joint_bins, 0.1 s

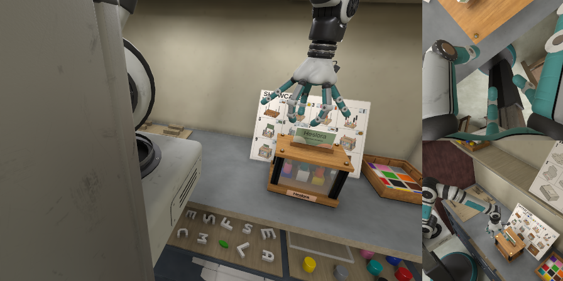R joints 40 16 108 0 56 144, 433 -317 311, -1 1 -100, -100 7 1, 71, tips 0 -44 147, 113 -36 129, 26 36 146, -25 35 146, -112 -36 130. Torso joints 824. Base. Camera -133 -192 486, 86 20 -46, 25 -97 6

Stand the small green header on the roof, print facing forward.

done
